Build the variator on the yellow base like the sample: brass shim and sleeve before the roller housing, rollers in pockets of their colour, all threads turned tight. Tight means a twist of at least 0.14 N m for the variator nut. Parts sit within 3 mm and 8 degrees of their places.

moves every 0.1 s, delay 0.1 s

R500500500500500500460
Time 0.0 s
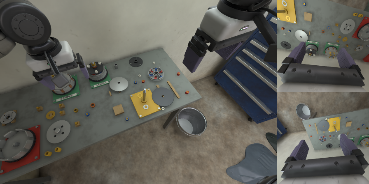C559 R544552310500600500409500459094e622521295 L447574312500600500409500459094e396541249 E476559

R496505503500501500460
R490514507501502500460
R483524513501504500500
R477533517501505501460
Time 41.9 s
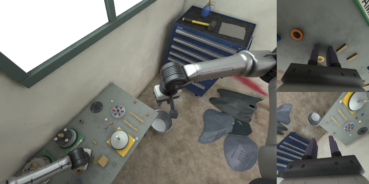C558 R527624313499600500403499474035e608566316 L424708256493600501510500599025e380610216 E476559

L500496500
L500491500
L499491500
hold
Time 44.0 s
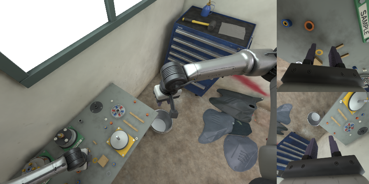C558 R527624313499600500403499474035e608564316 L425700255494600499482500598040e377607212 E476559

L510493495500487500500
L510497495500487500500
L508502497500490500500
L506506498500493500500
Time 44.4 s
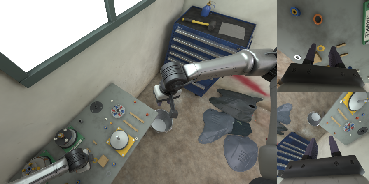C558 R527624313499600500403499474035e608564316 L428698253494600498465500594040e377608211 E476559

L503508499500496500500
hold
hold
hold
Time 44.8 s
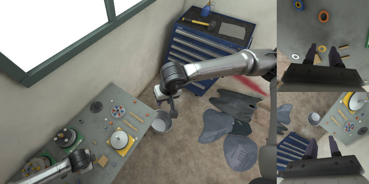C558 R527624313499600500403499474035e608564315 L430700253494600497458500591040e378611211 E476559

L500508500
L500515501
L500516500
L499514500
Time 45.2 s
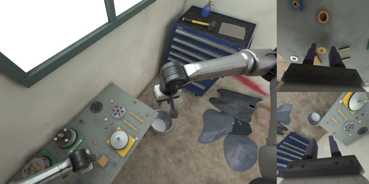C558 R527624313499600500403499474035e608564316 L430704253494600497459500591040e379612211 E476559

L499512500
L500509500
L501505500
L501505500500501501484
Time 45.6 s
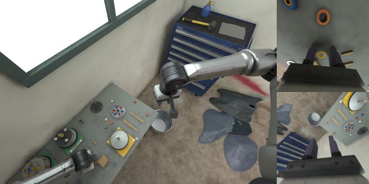C558 R527624313499600500403499474035e608564316 L430708253494600497459500591040e381615212 E476559

hold
hold
hold
hold
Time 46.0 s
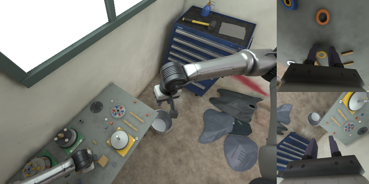C558 R527624313499600500403499474035e608564316 L430708253494600497459500591030e381615212 E476559

hold
hold
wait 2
L500502499
L500498499
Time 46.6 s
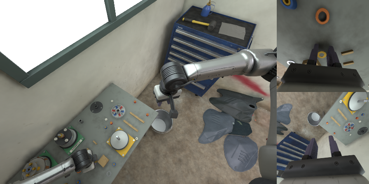C558 R527624313499600500403499474035e608564315 L430708253494600497459500591027e381615212 E476559

L500494499
L500490500e497492502
hold
L499498500
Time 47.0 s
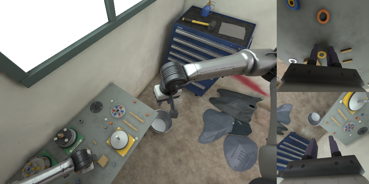C558 R527624313499600500403499474035e608564316 L430705253493600498459499591027e380613212 E476559

hold
hold
L502489502500498500500
L504478503500496500500
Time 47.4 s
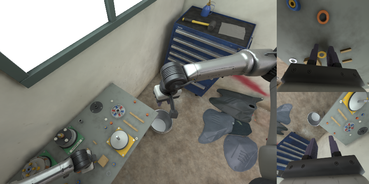C558 R527624313499600500403499474035e608564316 L430705253493600497459500591027e380613212 E476559

L511469508499492500500
L520464514499487500500
L527464519500484500500
L529468520500484500500
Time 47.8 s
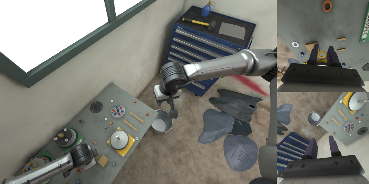C558 R527624313499600500403499474035e608564316 L436690258494600496445500584027e379609215 E476559

R500500500 L530471521500483500500
L530474522500483500500e515500528
L531478521500483500500e517501528
L531481521500483500500e519503527
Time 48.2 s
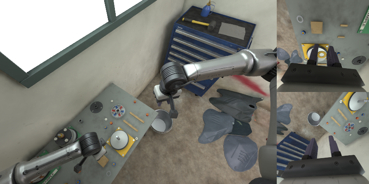C558 R527624313499600500403500474035e608564316 L449678267495600495426500567027e384610225 E476559

L530486521500483500500
L529490521500484499500
L525497518500485499500
L520504514500487500500
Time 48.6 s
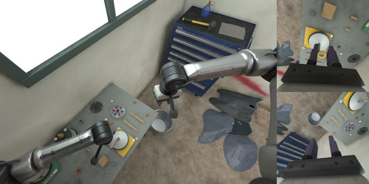C558 R527624313499600500403500474035e608564316 L462672276497600493411501546027e393612237 E476559

L513510508501491500500
L506511504501496500500
L501507501500498500500
hold
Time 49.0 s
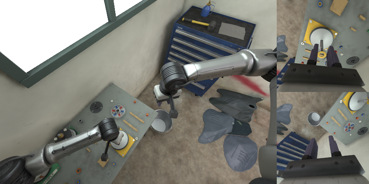C558 R527624313499600500403499474035e608564316 L467676280497600493407500536027e399616240 E476559

hold
L501503500
L501506500
L501510499
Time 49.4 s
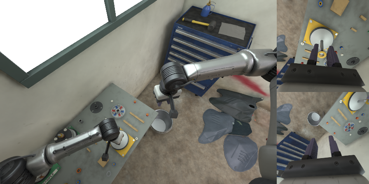C558 R527624313499600500403499474035e608564316 L467677280498600493406500535027e400617240 E476559

L500513500
L500515500
L500515500
L500513500
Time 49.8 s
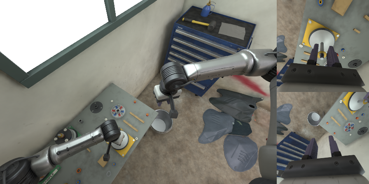C558 R527624313499600500403499474035e608564316 L467683280498600493406500535027e401619240 E476559

L500510500
hold
hold
L500500500
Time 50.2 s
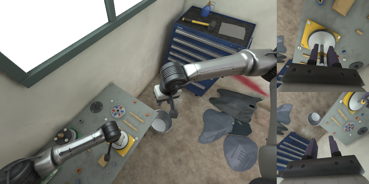C558 R527624313499600500403499474035e608564316 L467686280497600493406500535027e402621239 E476559

hold
L500499500
L500494500
L500488500
L500487500e496491504
L500489500
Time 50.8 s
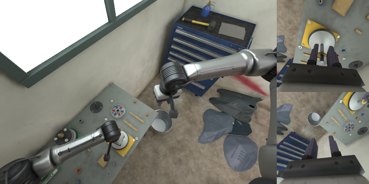C558 R527624313499600500403499474035e608564316 L467684280498600493406500535027e401620239 E476559

L500493500
hold
hold
hold
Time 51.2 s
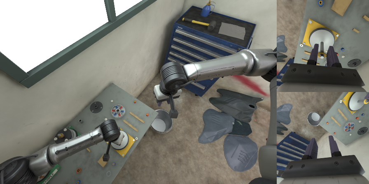C558 R527624313499600500403499474035e608564316 L467680279498600493406500535027e400618240 E476559

L500502500503500498500
L500503500507500495500
L500505500510500491500
L500506500512500489500
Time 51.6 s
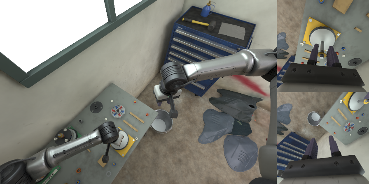C558 R527624313499600500403499474035e608564315 L467681280503600500406503535027e399618238 E476559

L500506500511500490500
L500505500509500492500
L500506501506500495500
L500508500503500498500
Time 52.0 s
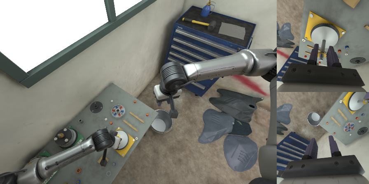C558 R527624313499600500403499474035e608564316 L467684280516597515407510536027e394621229 E476559

L501509500501500499500
L500509500
L500506500
hold
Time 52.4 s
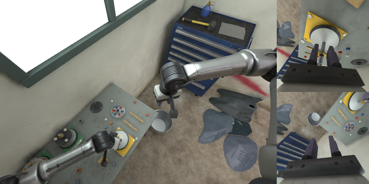C558 R527624313499600500403499474035e608564316 L467688280518597517407510536027e394623227 E476559

hold
hold
L500507500
L500513500
L500514500
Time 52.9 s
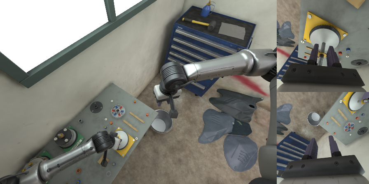C558 R527624313499600500403499474035e608564316 L467689280517597517407510536027e394624226 E476559

L500511500
L500506500
L500502499
hold
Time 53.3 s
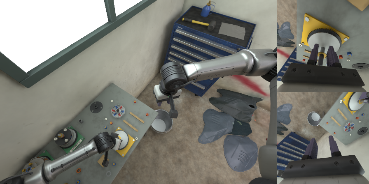C558 R527624313499600500403499474035e608564316 L467694280518597517407511536027e396626226 E476559

hold
L500500500500500500510
L500500500500500500508
hold
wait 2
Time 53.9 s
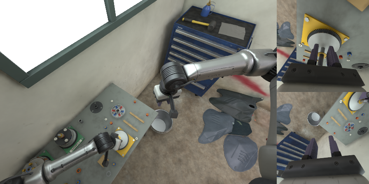C558 R527624313499600500403499474035e608564316 L467694280518597517407510536031e396626226 E476559

hold
hold
hold
L500489500
L500476500500500500497
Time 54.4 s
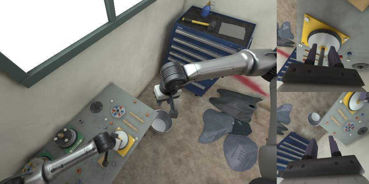C558 R527624313499600500403499474035e608564316 L467693280518597517407510536035e396626226 E476559

L499463501500499500500e490483506
L497457502500498500500e489479507
L489461506500494501500
L480470509499489501500
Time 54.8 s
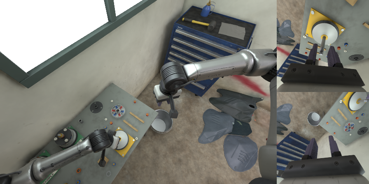C558 R527624313499600500403499474035e608564315 L466677280517597518406510534032e392620228 E476559

L471482514499486501500
L465493518500484502500
L462501519500482502500
L460506520499482502500
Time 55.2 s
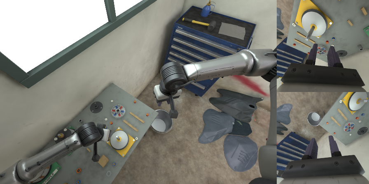C558 R527624313499600500403499474035e608564315 L453670287510597520401508512032e387614225 E476559

L459510520499483502500
L459513520500483502500e496497496
L459516519500483502500
L459517520500483502500
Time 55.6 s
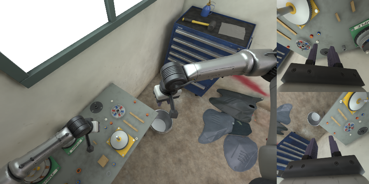C558 R527624313499600500403499474035e608564315 L435675295502598520401505485032e385613223 E476559

L460519520500483502500
L461520520500483502500
L461522519500482502500
L462523518500482502500
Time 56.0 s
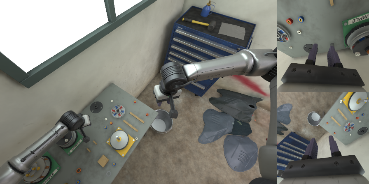C558 R527624313499600500403499474035e608564316 L417684304494598519408503460032e386615223 E476559

L466524516500484502500
L471522514500486502500
L481518509500490502500
L491512504500494501500
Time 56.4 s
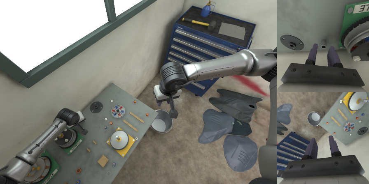C558 R527624313499600500403500474035e608564316 L402694310488598517420500440032e391619228 E476559

L497506501
hold
hold
hold
L501509501e504501504
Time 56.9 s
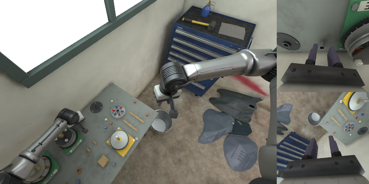C558 R527624313499600500403499474035e608564316 L401696311487598516422500437032e393620229 E476559

L501518501500499500500e508505506
L501518501
L501513500
L500507500
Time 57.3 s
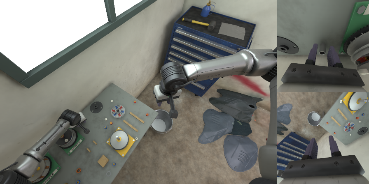C558 R527624313499600500403500474035e608564315 L401702311487598516423500436032e396622231 E476559

hold
hold
L500500500500500500485
hold
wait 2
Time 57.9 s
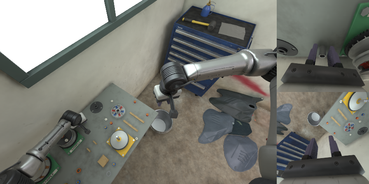C558 R527624313499600500403499474035e608564316 L401704311486598516423500436032e397623231 E476559

hold
hold
hold
hold
L504492498500503500500
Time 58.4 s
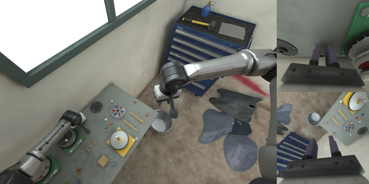C558 R527624313499600500403499474035e608564316 L401704311486598516423500436020e397623231 E476559

L511483495500506500500
L522476489500509500500
L533473485500512500500
L539472482500513500500
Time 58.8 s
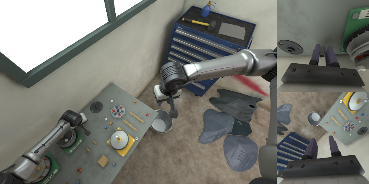C558 R527624313499600500403499474035e608564316 L406697309488598517418500443020e393621228 E476559

L541473481500513500500e489490494
L542474481500513500500
L542475481499513499500
L542477481499513499500
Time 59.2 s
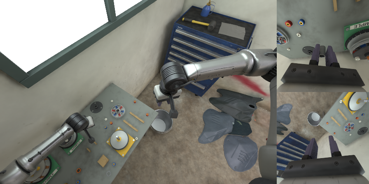C558 R527624313499600500403499474035e608564316 L424685301491598520408500460020e388617224 E476559

L543478481500513500500
L544479481500513500500
L544480480500514500500
L545482480499514500500e508498514
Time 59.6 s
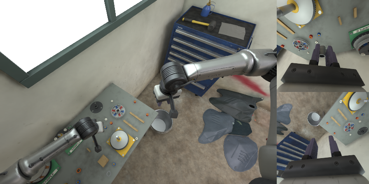C558 R527624313499600500403499474035e608564316 L443675292495598521402500479020e388616226 E476559

L544485480499514500500
L541491481500514500500
L535499483500512500500
L523506489500509500500
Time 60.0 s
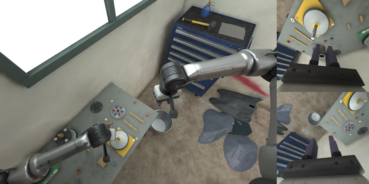C558 R527624313499600500403499474035e608564315 L462669284500598521400499500020e392617232 E476559

L511509496500505499500
L503506499
L500502499500501500500
hold
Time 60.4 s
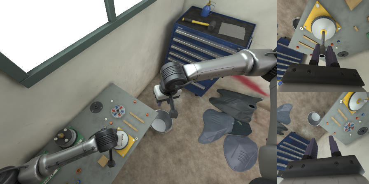C558 R527624313499600500403499474035e608564316 L469671281502598521400500509020e396619233 E476559

L500500500
hold
L500503501
L499506502
L499510501
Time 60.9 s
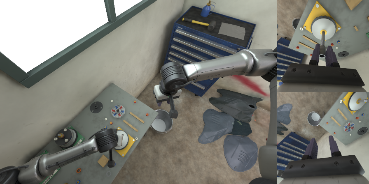C558 R527624313499600500403499474035e608564316 L469672281502598521400500510020e396620233 E476559

L500513500
L500515500
L500516500
L500519500e503505499
